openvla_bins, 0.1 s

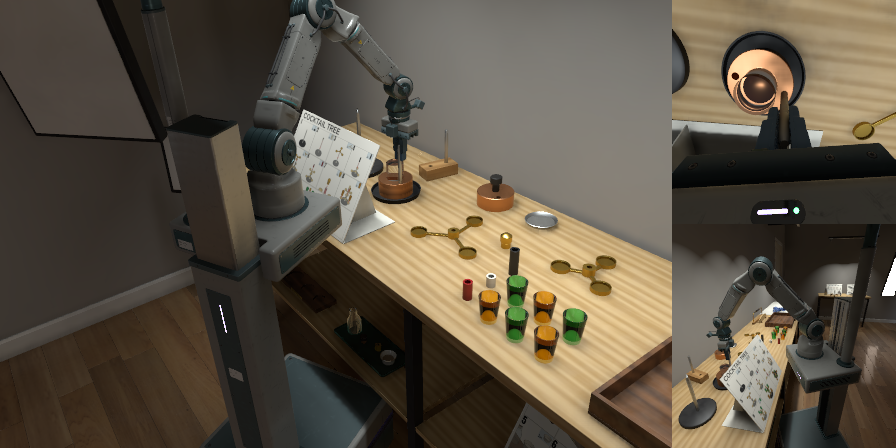R 202 -214 1867, 8 86 50, 68 32 -66, 11. Base. Camera 923, -8 -86 -50

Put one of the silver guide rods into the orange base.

128 130 129 128 128 128 18 128 128 128
